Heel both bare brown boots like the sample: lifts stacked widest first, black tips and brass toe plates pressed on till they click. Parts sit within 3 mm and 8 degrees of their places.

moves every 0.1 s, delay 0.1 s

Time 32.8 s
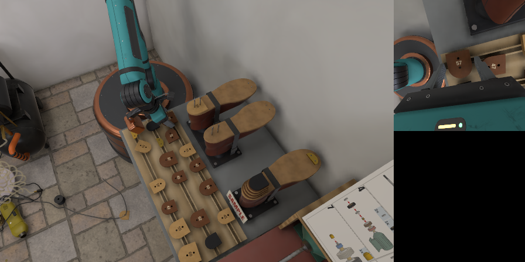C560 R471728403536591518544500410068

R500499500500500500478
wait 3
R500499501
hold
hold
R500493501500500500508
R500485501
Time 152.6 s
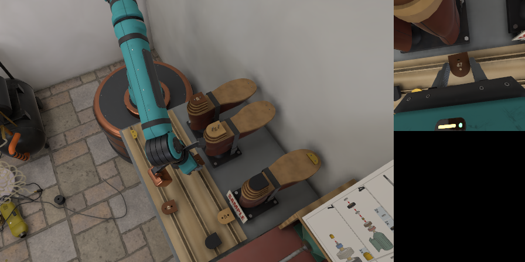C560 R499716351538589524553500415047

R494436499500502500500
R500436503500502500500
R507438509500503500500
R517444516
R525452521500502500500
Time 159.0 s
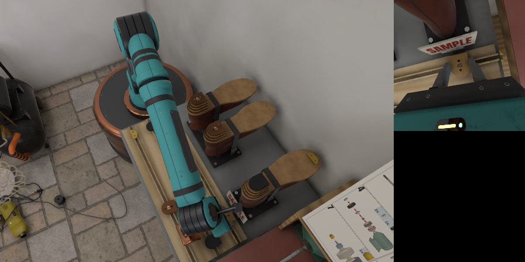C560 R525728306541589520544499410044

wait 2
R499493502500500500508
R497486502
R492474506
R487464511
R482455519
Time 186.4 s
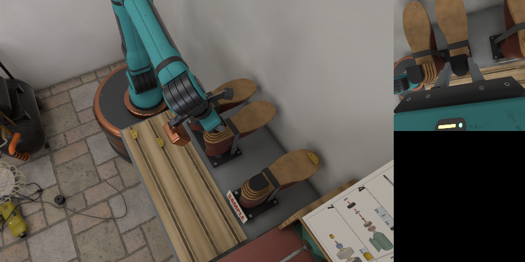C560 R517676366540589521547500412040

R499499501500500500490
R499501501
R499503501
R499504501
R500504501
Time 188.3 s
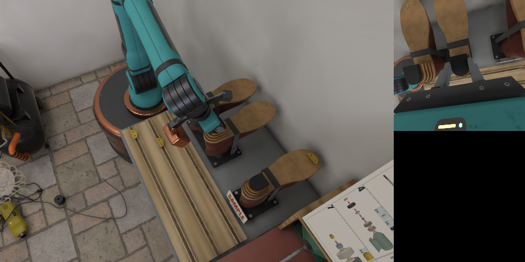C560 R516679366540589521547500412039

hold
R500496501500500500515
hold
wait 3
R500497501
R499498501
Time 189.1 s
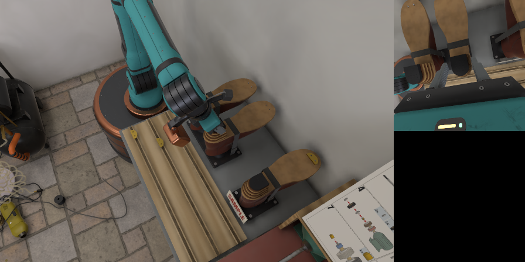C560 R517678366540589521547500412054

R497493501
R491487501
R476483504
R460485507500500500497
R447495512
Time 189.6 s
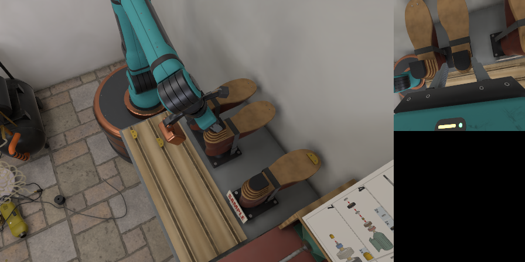C560 R512674366540589521547500412054

R441509515
R441524517
R443534517
R445540517
R445541517
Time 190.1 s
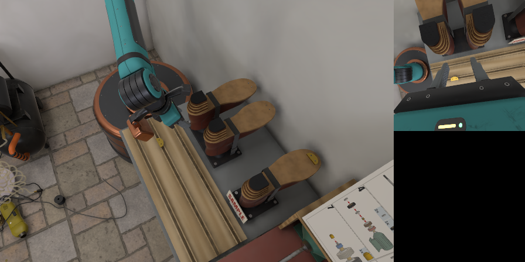C560 R487681372541589521547500411051

R445541517
R445541517
R445541518
R445541518
R445541517
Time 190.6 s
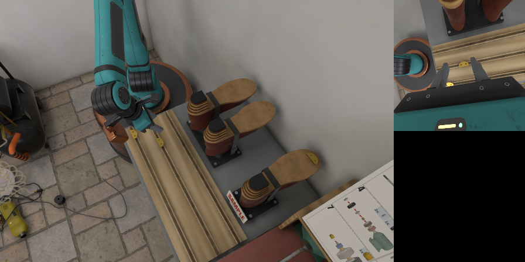C560 R463699379541589521547500412051

R446542516
R450542515
R456540514
R468532510
R480524507
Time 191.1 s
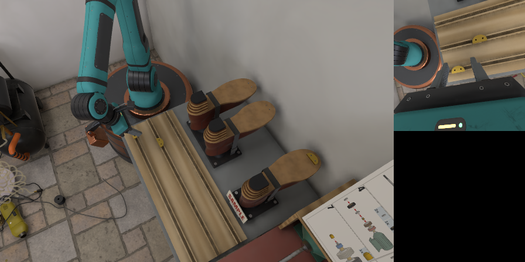C560 R442717385541589521547500411051

R491513504
hold
hold
hold
hold
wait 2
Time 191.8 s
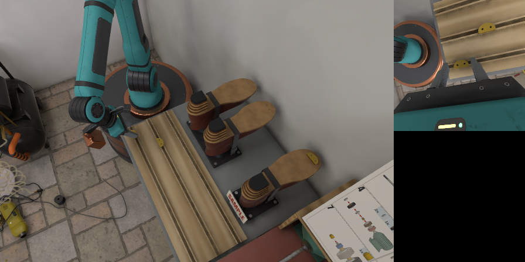C560 R438722386540589521547500412051

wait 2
R499508500
R499515500
R499518500
R500514500
R500508501
hold
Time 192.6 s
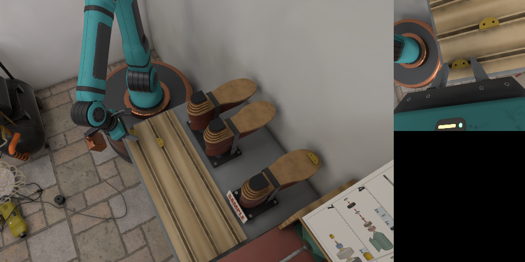C560 R438727386540589522547500412051

hold
R500499501499500500479
hold
hold
hold
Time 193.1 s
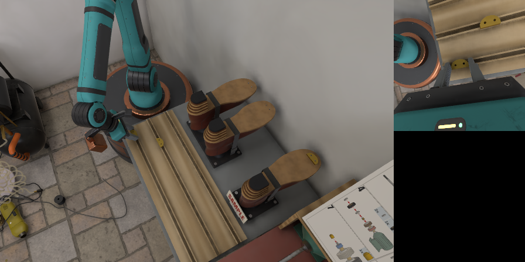C560 R438728386540589521547500412041

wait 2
R502493502500500500508
R506487504
R516477509
R526470515
R537464520
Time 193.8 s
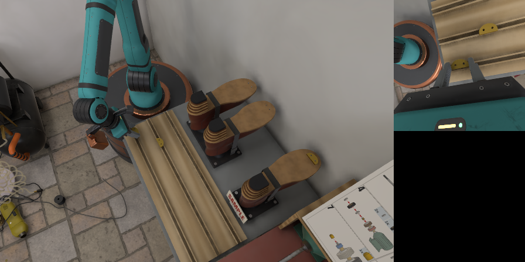C560 R441724387540589521547500412041

R544462523
R548462525
R550463526
R551464526
R551465527
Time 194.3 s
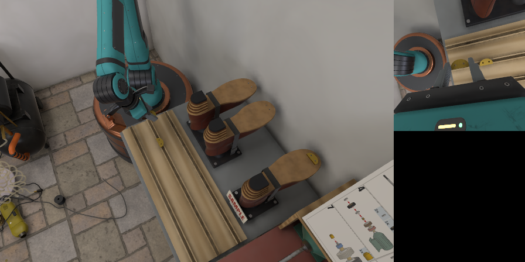C560 R461708397539590521547500412041

R551465527
R551465527
R551464526
R551464525
R552464522
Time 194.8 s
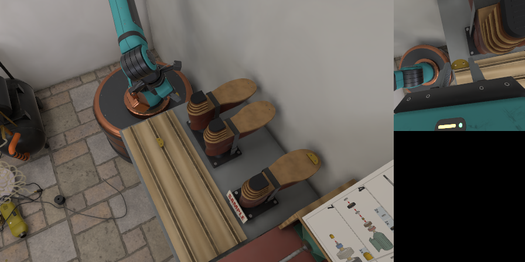C560 R483693409539590521547500412041

R554465520
R556467516
R558469512
R560473509
R563477507
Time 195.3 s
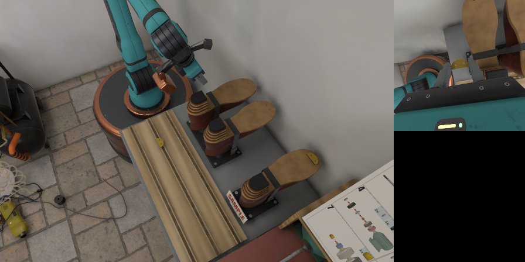C560 R507679416539590520547500412041

R565484505
R565492503
R564504501
R562516499
R554526498
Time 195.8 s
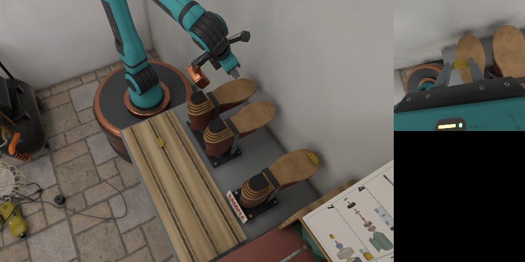C560 R534676418539590521547500412041

R543532498500500499500
R527529499
R514523499
R505513500
hold
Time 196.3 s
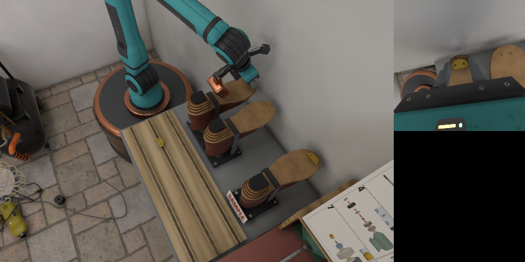C560 R549687417540589521547500412041

hold
R499499500
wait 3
R499499500
hold
hold
R498501501500500500490
R498503501
R498504501
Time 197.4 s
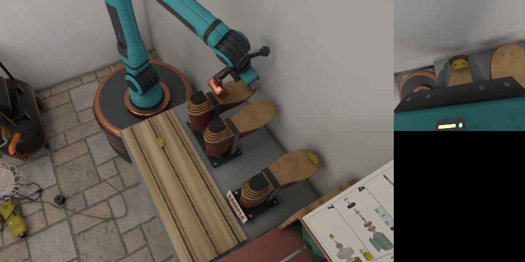C560 R549689417540589521547500412041

R499505501
R499504501
R499503501
R499502500
hold
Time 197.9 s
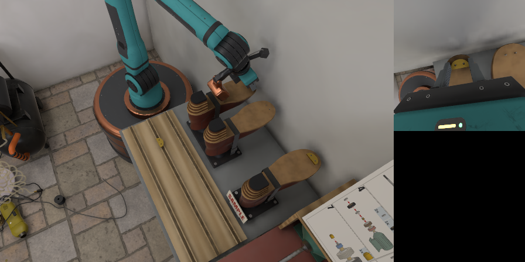C560 R549691417540589521547500412041

hold
R499501500500500500511
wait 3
R500497501
R501492501
R502489502
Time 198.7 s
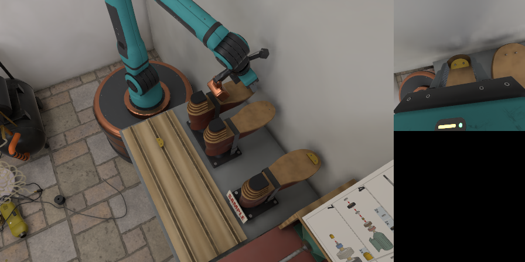C560 R549691417540589521547500412052

R503491503
R503495503
hold
R500498501
hold
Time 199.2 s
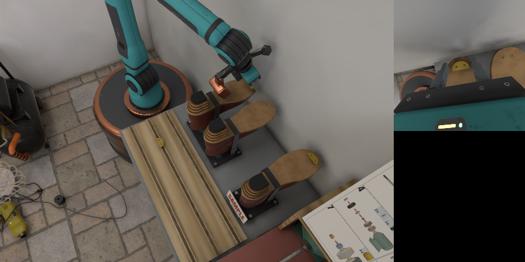C560 R551688418540589521547500412052

R499498500499500500476
hold
hold
R499499501
R499500501
R499503501
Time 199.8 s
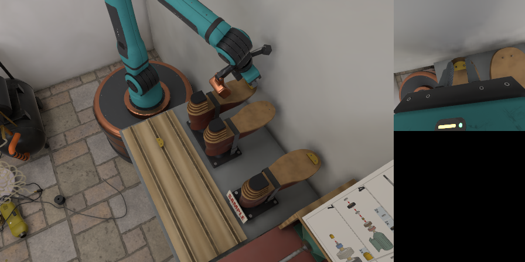C560 R551688417540589520547499412028

R499504501
R499504500
R499503500
hold
hold
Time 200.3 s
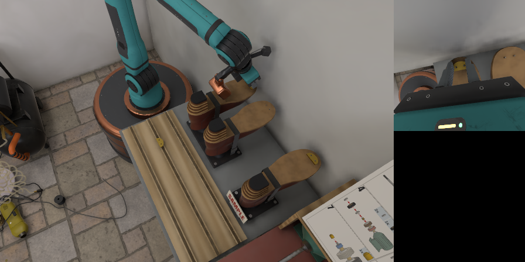C560 R551689418540589521547499412028

R500504501
R500506501
R500509501
R500510500
R500510500
hold
R500507500500500501500
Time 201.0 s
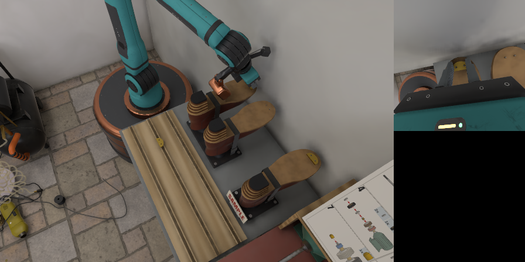C560 R551690418541589521547499412028

R500504500
R500502501
R499500501
R499500501
hold
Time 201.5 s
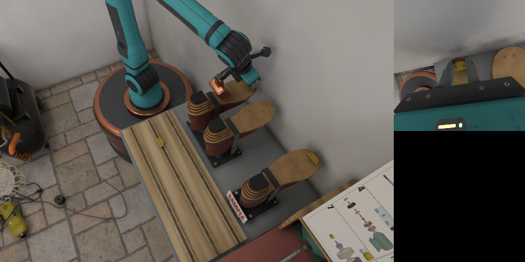C560 R551690418540589521547500412028

hold
R497494500
R493486498
R484473494
R474464489500500500524
R462460483
R454461479
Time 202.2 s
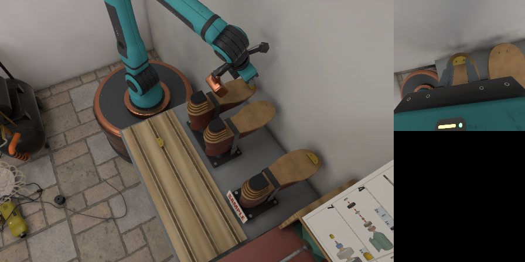C560 R546683416540589521547500412036

R447467476
R443475475
R439485473
R437492472
R437499472
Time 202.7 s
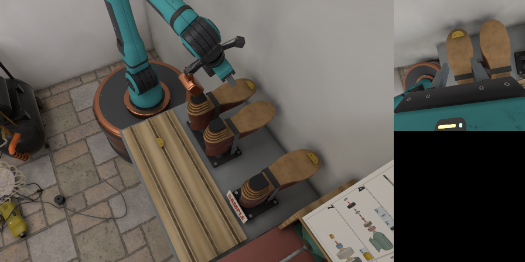C560 R524670405540589521547500412052

R437503472
R438508472
R438512472
R441521474
R445531475
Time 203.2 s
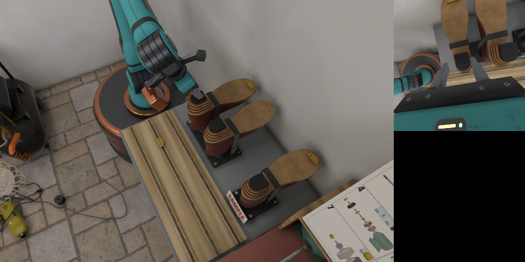C560 R497671392541589521547500412052

R452542479
R458550481
R463556484
R467560486
R471562488
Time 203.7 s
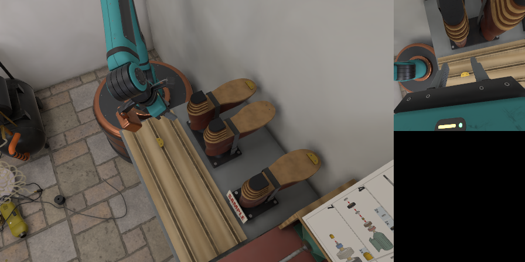C560 R477689383541589521547500412052

R475563489
R478560491
R482555493
R487542496
R492529498
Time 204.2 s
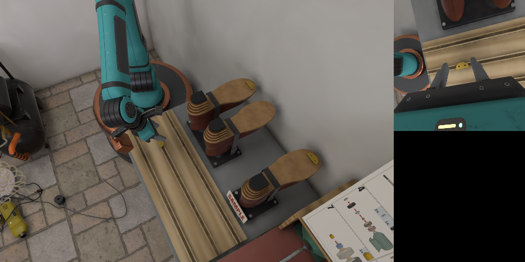C560 R466715377540589521547500412052

R496515500
hold
R500500501
R500499501500500500500
hold
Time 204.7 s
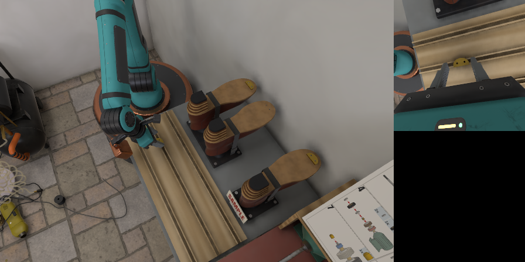C560 R464723377540589521547500412052

R500499501
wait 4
R502504501
R504510501
R504513501
R502512501
R500507501500501500500
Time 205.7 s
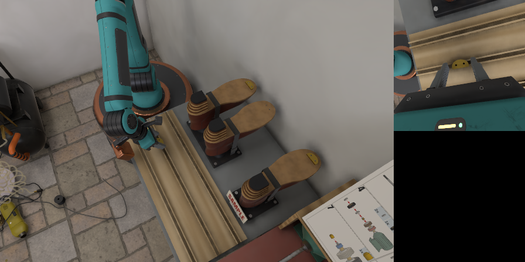C560 R465727377540589521547500412052

hold
hold
R500499501500500500478
hold
hold
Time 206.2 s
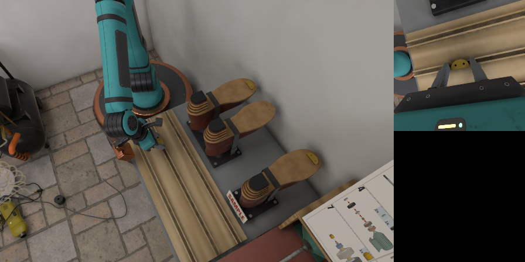C560 R465728377540589521546500411041

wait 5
R501499501
hold
hold
hold
R501493502500500500508
R503484502
R506469501
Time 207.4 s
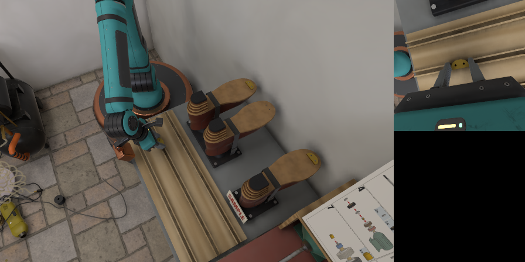C560 R465728377540589521546500411041

R510457501
R515446501
R519440502
R523437502
R525437502
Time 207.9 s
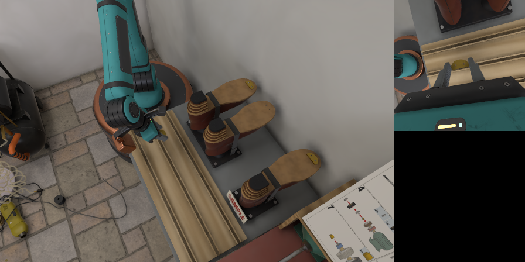C560 R470710377540589521546500411041

R528437503
R531439503
R536443504
R542448505
R549456508
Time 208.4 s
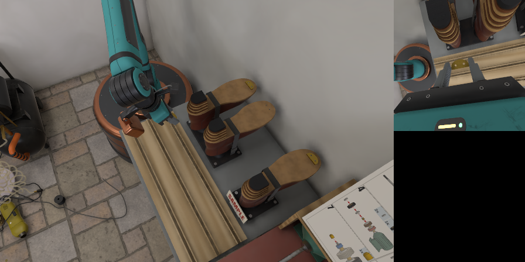C560 R482683378540589521546500411041

R555464509
R560476511
R563486512
R566493513
R566497514
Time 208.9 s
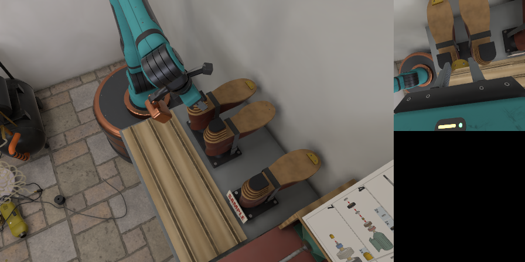C560 R506669381539589521547501412041

R567500514
R566504513
R566508513
R564513512
R562520511
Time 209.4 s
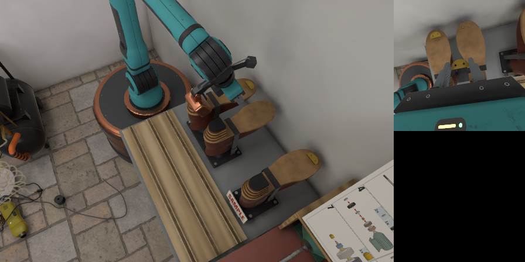C560 R535670387539589521547501412041

R559527510
R552533509
R543536507
R528531505
R515524502
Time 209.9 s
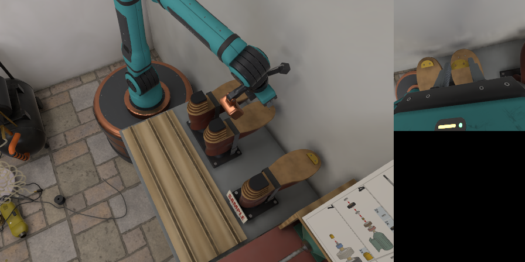C560 R559681391540589521547501412041

R505513501
hold
hold
hold
hold
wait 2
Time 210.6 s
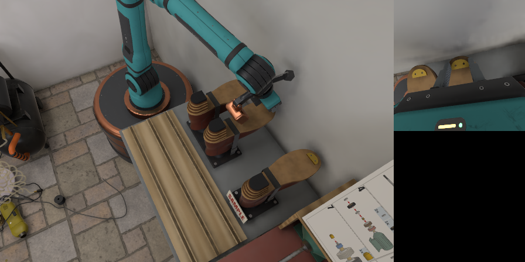C560 R564688392540589521547500411041

R498499500
hold
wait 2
R499501501500500500490
R498503502
R498505502
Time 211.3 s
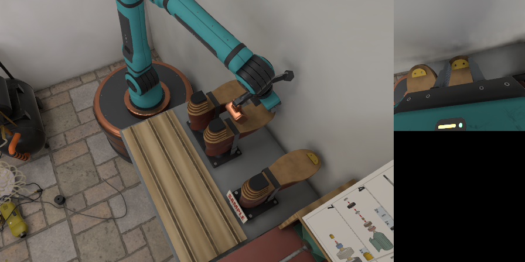C560 R563688392540589521546500411041

R499504501
R499504500
R499503500
hold
hold
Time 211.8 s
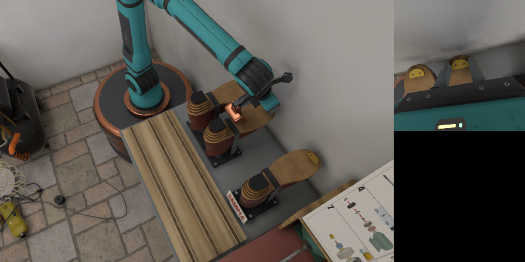C560 R563690392540589522547500411041

R499501501500500500511
hold
hold
hold
R500496501
R501491501
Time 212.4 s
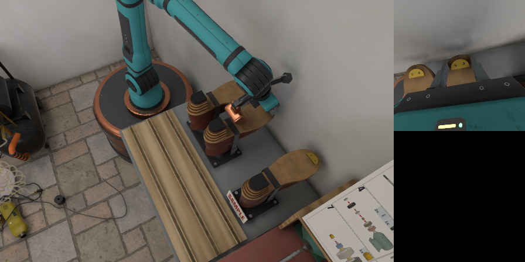C560 R563691392540589521546500411052

R503489502
R503491502
R503495502
hold
R500498501
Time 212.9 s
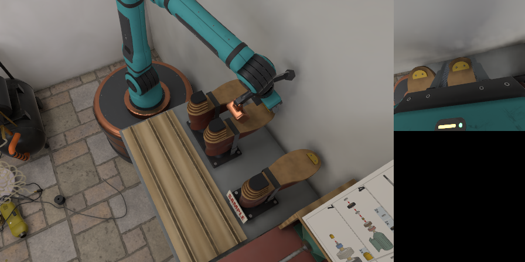C560 R564688392540589521547500411052

hold
R499498501500500500476
hold
hold
hold
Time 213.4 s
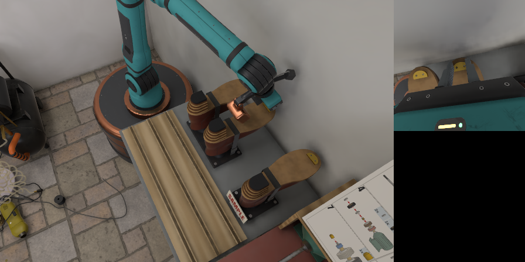C560 R564688393540589522547501411028

R499500500
R499502500
R499504501
R499504501
R499503501
hold
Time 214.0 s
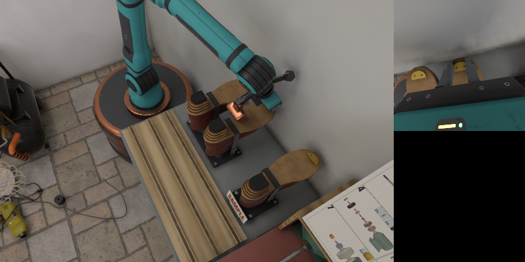C560 R564689393540589522547500411028

hold
R499503500
R499505500
R499508500
R499510500
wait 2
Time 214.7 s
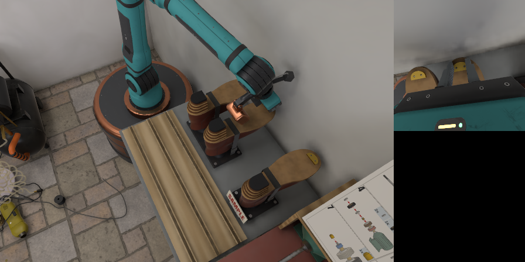C560 R564690393541589522547500411028

R500506500
R500503500
R500501500
R500499500
hold
hold
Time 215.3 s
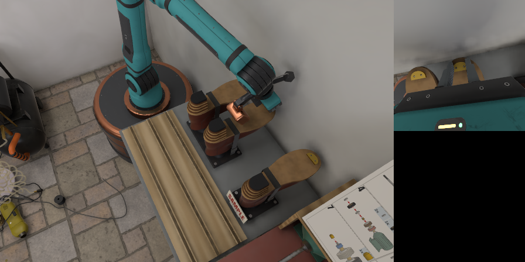C560 R564690392540589522547501411028

hold
R498493501
R496486500
R490473497
R484462493499500500540
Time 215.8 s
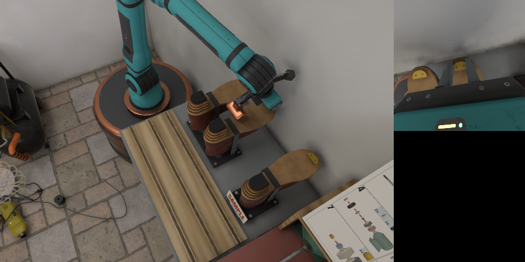C560 R564687392540589522547501411028

R476454488500500500540
R471450486500500500540
R470451485500500500540
R473455487500500500531
R480465490
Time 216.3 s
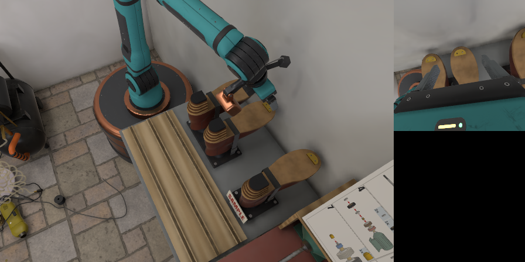C560 R553668387540589521546500411109

R487476494
R493487497
hold
hold
hold
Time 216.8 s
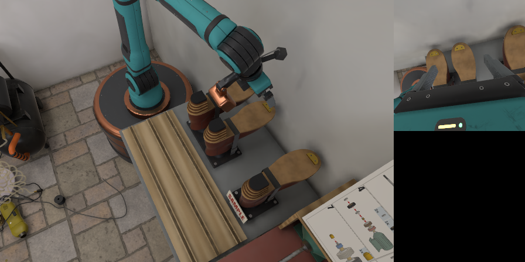C560 R549660384540589521546500411109

hold
hold
hold
hold
hold
